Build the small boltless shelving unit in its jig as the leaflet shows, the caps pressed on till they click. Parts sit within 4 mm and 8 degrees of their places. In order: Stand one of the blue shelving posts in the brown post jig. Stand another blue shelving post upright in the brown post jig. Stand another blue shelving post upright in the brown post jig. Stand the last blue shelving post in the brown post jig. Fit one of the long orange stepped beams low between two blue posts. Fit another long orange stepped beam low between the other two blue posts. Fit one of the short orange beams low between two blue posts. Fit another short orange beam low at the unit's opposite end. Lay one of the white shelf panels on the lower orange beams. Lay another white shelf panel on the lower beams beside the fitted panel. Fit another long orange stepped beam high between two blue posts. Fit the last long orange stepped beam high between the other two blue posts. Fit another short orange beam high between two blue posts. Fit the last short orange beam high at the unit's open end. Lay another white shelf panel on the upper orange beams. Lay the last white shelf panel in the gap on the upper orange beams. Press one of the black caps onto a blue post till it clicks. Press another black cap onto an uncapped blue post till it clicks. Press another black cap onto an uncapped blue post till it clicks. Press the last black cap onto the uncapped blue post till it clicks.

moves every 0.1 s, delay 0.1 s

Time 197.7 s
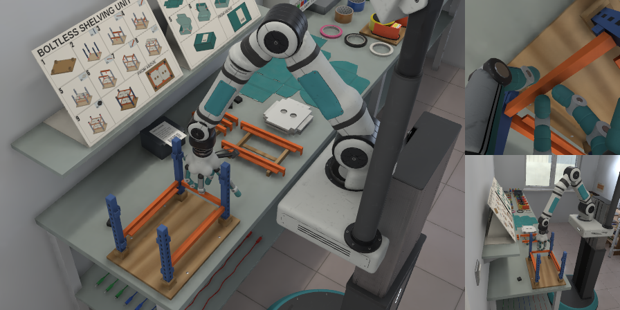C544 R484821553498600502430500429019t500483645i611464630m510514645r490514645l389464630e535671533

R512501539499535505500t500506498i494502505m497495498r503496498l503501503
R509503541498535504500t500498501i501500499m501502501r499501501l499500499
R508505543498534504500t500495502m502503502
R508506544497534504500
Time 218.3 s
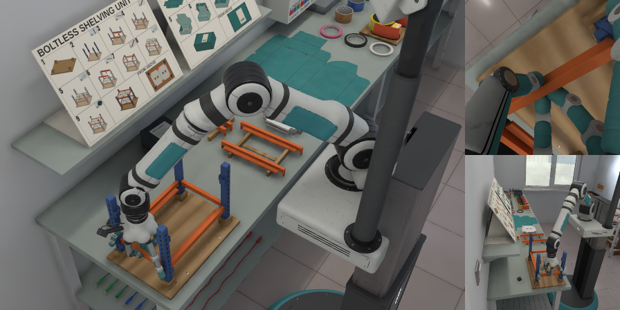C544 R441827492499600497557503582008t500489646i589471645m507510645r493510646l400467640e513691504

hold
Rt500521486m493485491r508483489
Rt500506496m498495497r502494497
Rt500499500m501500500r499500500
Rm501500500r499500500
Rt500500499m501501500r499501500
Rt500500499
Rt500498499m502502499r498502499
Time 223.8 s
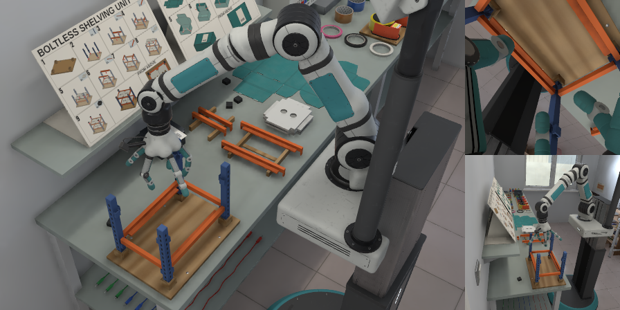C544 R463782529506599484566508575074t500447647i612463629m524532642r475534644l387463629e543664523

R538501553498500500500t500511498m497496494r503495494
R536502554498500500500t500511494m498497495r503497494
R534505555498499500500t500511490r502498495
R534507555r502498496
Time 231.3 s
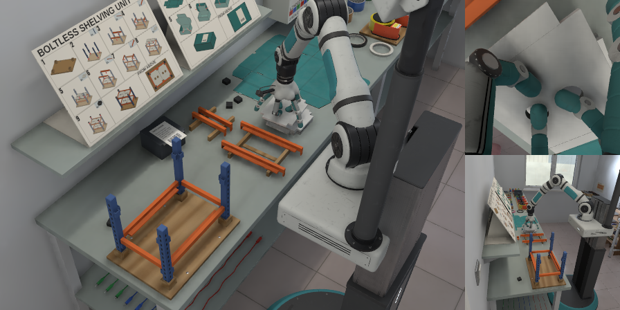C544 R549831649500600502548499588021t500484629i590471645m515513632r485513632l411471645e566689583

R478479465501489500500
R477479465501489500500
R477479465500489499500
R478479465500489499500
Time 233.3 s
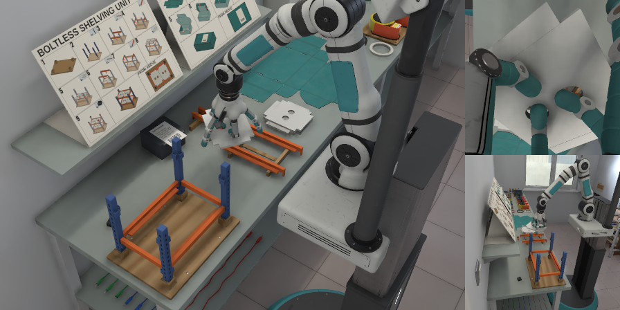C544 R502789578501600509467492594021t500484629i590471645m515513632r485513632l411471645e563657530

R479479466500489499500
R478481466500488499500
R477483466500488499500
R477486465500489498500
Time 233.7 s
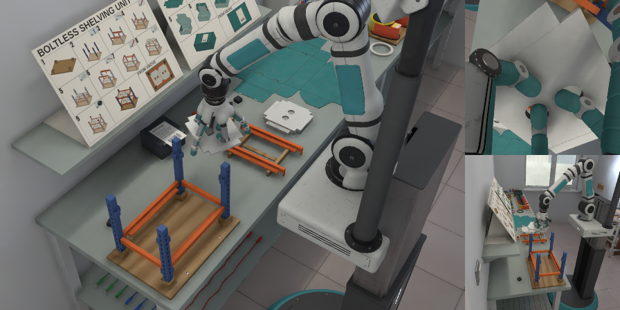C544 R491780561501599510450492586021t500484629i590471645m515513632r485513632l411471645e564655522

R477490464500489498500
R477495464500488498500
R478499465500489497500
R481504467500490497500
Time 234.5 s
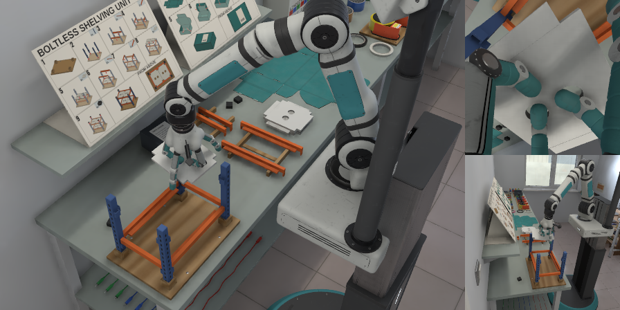C544 R473781532504599512425495566021t500484629i590471645m515513632r485513632l411471645e551659517

R490530487496493500500
R492534491496494501500
R495536494495495502500
R500539496495497502500
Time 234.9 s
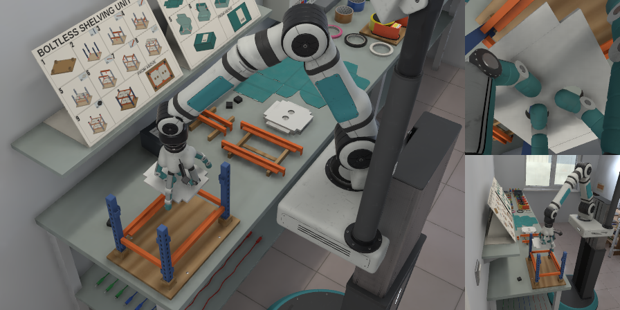C544 R468793527504600508419499559021t500484629i590471645m515513632r485513632l411471645e543663517

R504540499495499502500
R510540502496500502500
R514538506497501502500
R516531510498501501500
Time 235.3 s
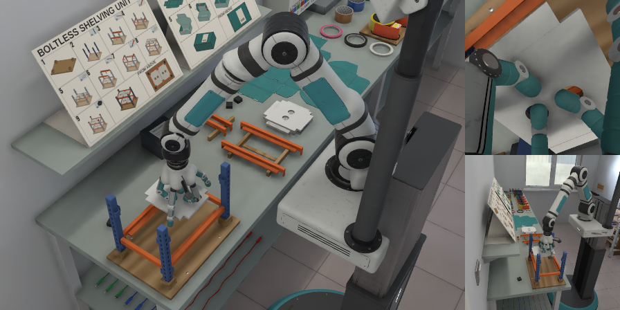C544 R470813526502600501418501557021t500484629i590471645m515513632r485513632l411471645e531671520

R513522513
R508511509
R504503504
hold
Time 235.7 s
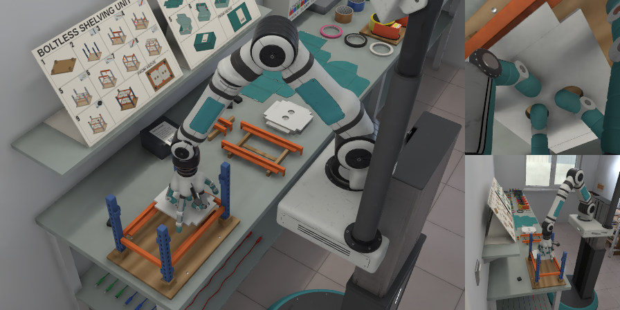C544 R474822530501600499418501557021t500484629i590471645m515513632r485513632l411471645e528674523

R501498500
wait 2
R501499501
hold
R502498501
R502498501
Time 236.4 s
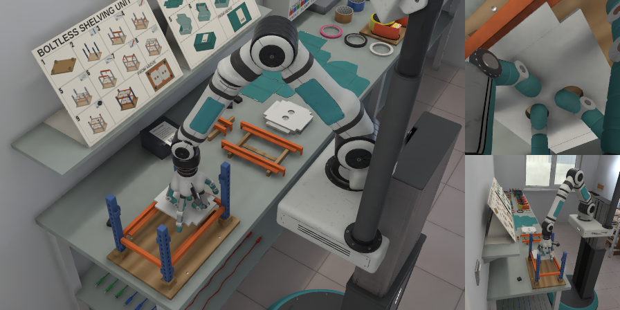C544 R474822531501600499418501557021t500484629i590471645m515513632r485513632l411471645e529674523

hold
hold
R501500500
R502502500
R503504501
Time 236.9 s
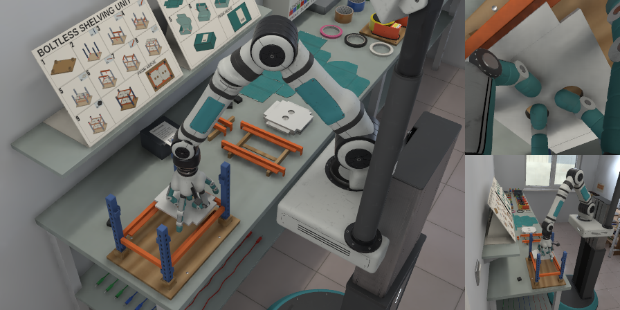C544 R474822531501600499418501557021t500484629i590471645m515513632r485513632l411471645e528674523

R504504501
R504504501
R503504501499500500500
R502505500
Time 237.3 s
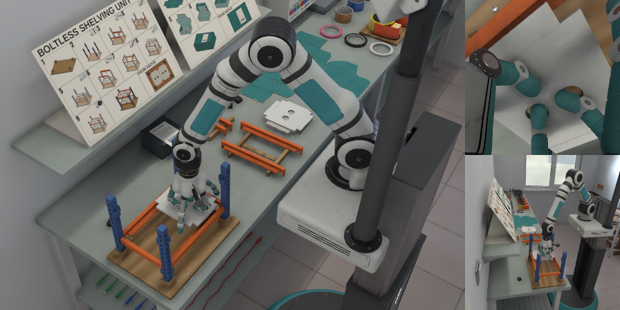C544 R475824531501600499418501557021t500484629i590471645m515513632r485513632l411471645e527675523

R501505500499500499500
R501504500499500498500
R502503501498500498500
R502503501497500497500
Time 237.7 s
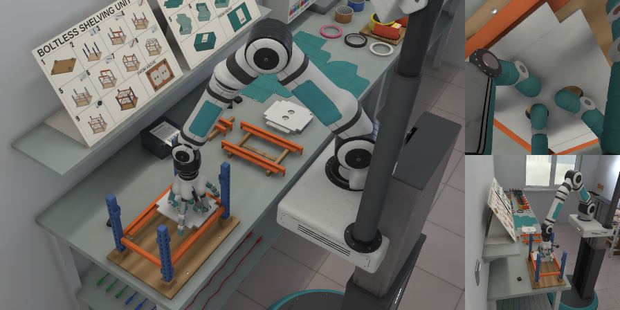C544 R475827531503600497418504557021t500484629i590471645m515513632r485513632l411471645e525677524

R501502501497500497500
R501501501498500498500
R502501501499500499500
hold
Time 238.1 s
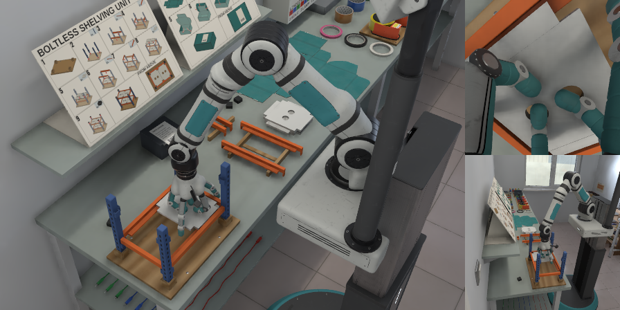C544 R475828531507600494418509557021t500484629i590471645m515513632r485513632l411471645e523679526

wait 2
R502499500m495498497r505499498
Rt500495502i508498496m498502499r501503499l492498496
R503499499t500487504i513496492m503509501r497509501l487496492
R503499499t500484504i521493485m506512501r494512502l483494489
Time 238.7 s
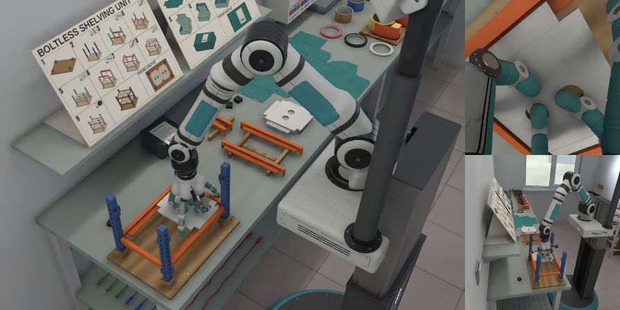C544 R475828531507600494418509557023t500482630i593470644m515514632r485514632l407470643e524679526

R503499499i516495488m505513502r495513503l487495491
R503499499i511496491m503507501r496510502l490497493
R503498499i505498496m501505501r497508502l493498494
R502497500r497506501l495499496
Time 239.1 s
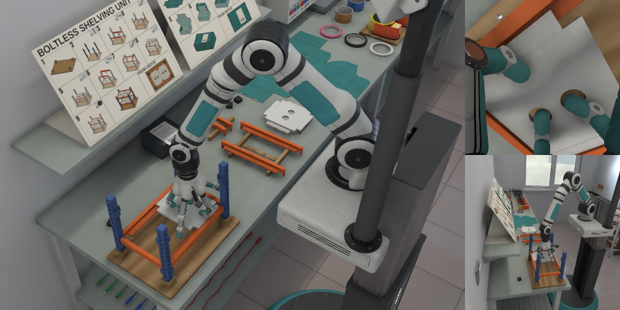C544 R476828531507600494418509557047t500468633i610464631m519526633r482525633l392465633e524678525

R502495500m500501500r498505501
R502492500m500499500
R501488500m500499500r501498500
R501485500r501496499
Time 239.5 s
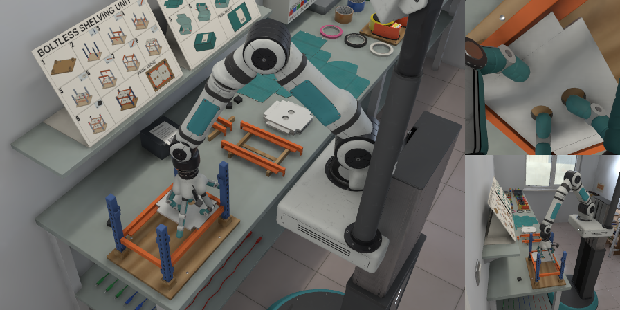C544 R476825530507600494418510557053t500467634i613463629m519527634r479531634l387464629e526676525

R501484500
R502482501r501497500
R503472507500502499500
R504462514500504499500
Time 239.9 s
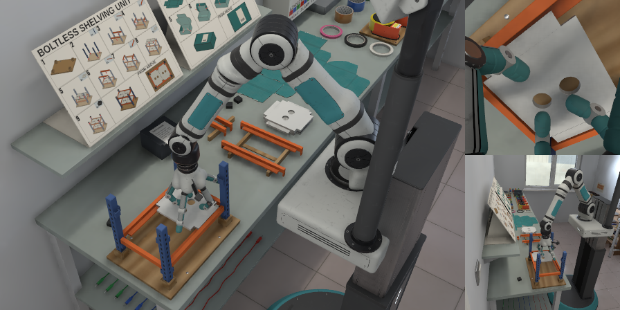C544 R476820531507600494418509557050t500467634i613463629m519527634r480527634l387464629e529673524

R505457519500505498500
R506457520500504498500
R506461521500503498500
R507466523
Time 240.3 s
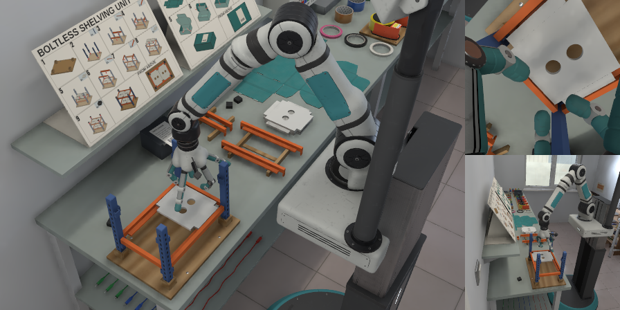C544 R478800539509599493423511562050t500467634i613463629m519527634r481527634l387464629e543664526

R510472526499501499500
R515477527499500500500
R521485529500499501500
R526492530500498502500
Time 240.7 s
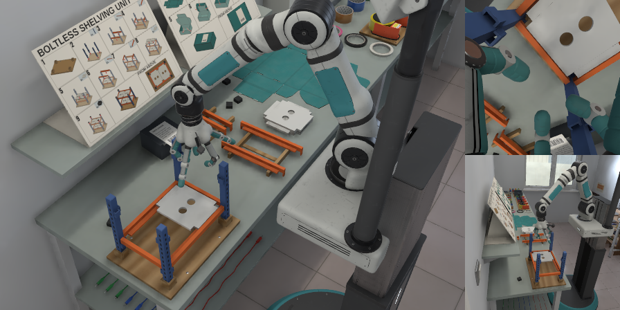C544 R483789550509599492423512563050t500467634i613463629m519527634r481527634l387464629e551661528

R530500533
R532506536500499501500
R533513540501499501500
R534518543
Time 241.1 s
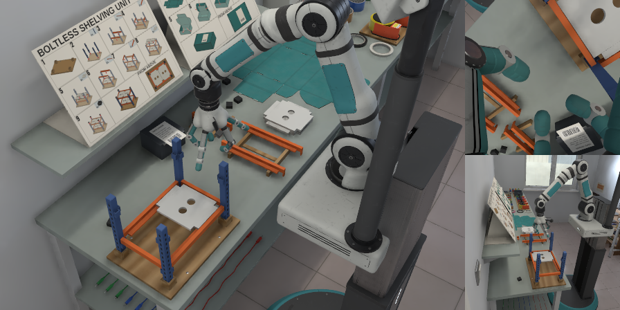C544 R495790564507599492422511561050t500467634i613463629m519527634r481527634l387464629e556660533

R536521545
R537522546501499500500
R537523547
R536524547
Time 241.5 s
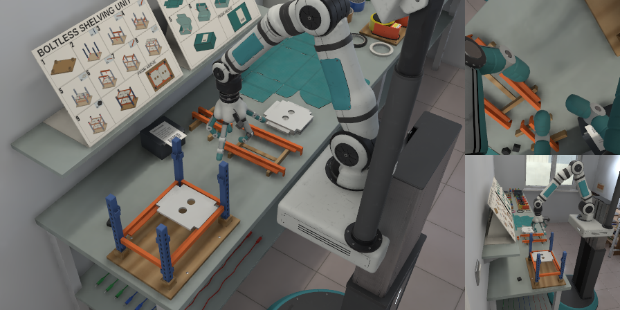C544 R510800584507599492421510560050t500467634i613463629m519527634r481527634l387464629e556663544

R536524547
R536524547501499500500
R535524547
R535524547
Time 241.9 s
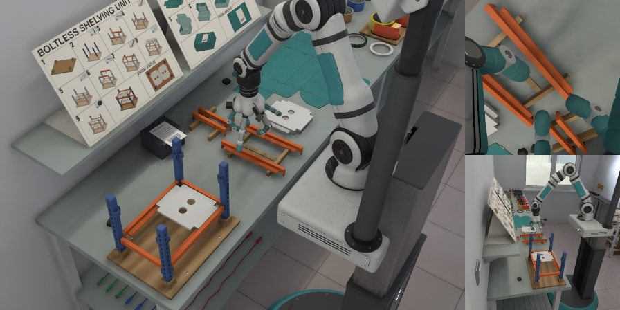C544 R524810604506599492420510559050t500467634i613463629m519527634r481527634l387464629e557670558

R536524547502499499500
R536524547
R535524546501499500500
R535524546
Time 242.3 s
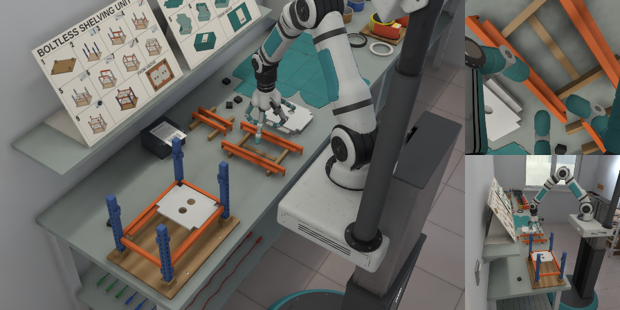C544 R539821625507600493420510559050t500467634i613463629m519527634r481527634l387464629e561680573

R535524547501499500500
R534524547
R534525546
R533524544502499500500
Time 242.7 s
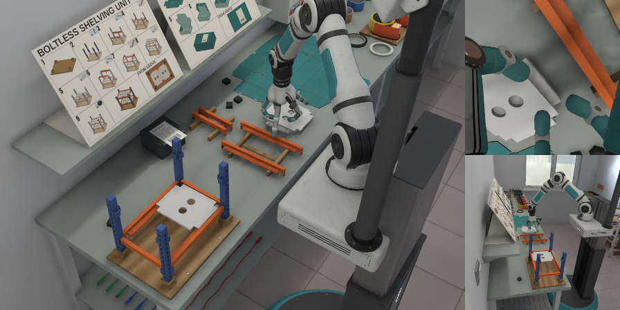C544 R552830642506600493419509558050t500467634i613463629m519527634r481527634l387464629e566690584

R528520537
R521515527
R511508514
hold
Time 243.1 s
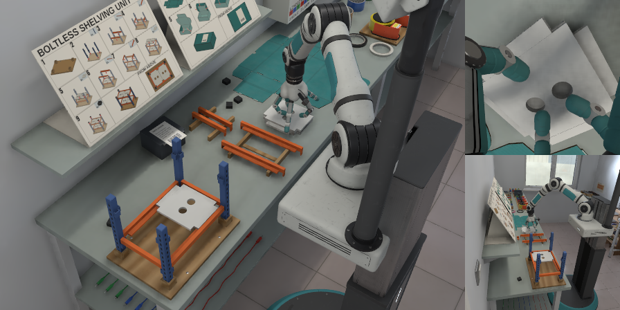C544 R565840660506600494418509557050t500467634i613463629m519527634r481526634l387464629e573704594

R500498500501500499500
hold
hold
hold
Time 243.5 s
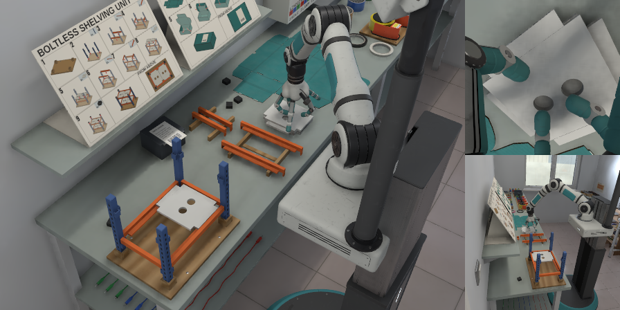C544 R565840660507600495418509557050t500467634i613463629m519527634r481526634l387464629e573704594

hold
R499499498
R498499497
hold
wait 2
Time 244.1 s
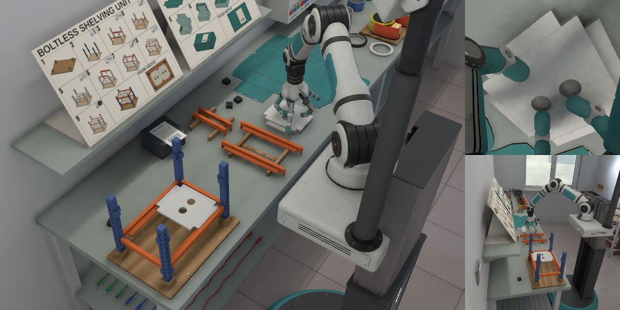C544 R565840660507600495418509557050t500467634i613463629m519527634r481526634l387464629e572704594

R501505499
R501512499501500500500
R501513499
R500509499t500501499m499498499r501499499
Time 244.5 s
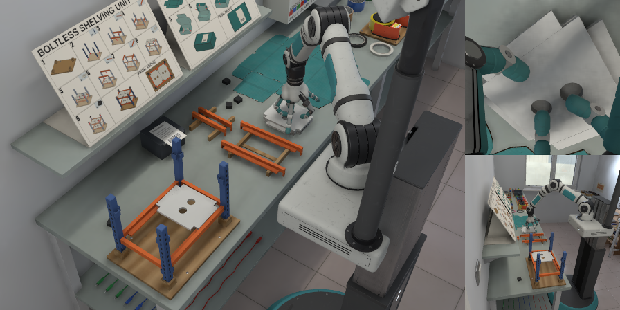C544 R565844660507600495418509557050t500467634i613463629m519527634r481526634l387464629e572707595

R500504499t500505499m497496499r503496499
R500502498t500508499m495493499r505493499
R500500499t500510500m494491499r506492499
R499500500m493491500r507491499
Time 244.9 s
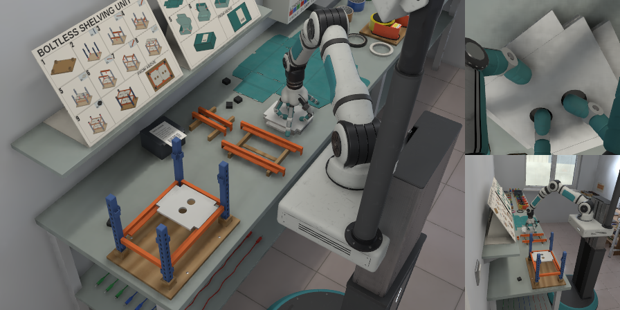C544 R565846660507600495418508557039t500473632i613463629m516522633r484522633l387464629e572708595

R498500500t500506500m497496500r503495500
Rt500505500m500501499r500500499
R499501499t500501499m497499498r503499498
R498501500t500501498i498501502m496498497r504498497l503501502
